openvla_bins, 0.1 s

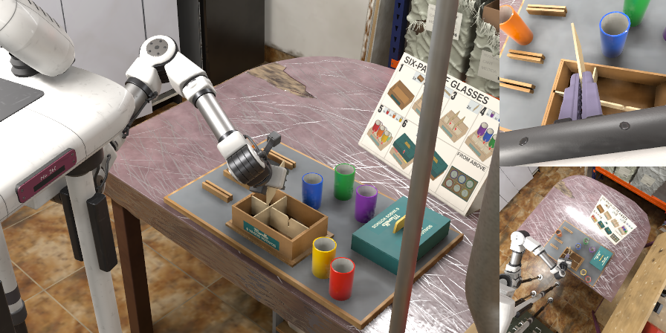R 55 34 1743, 28 17 94, 93 20 -31, 2. Base. Camera 1175, -1 -82 -57

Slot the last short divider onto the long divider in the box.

131 132 121 128 140 135 0 128 128 128
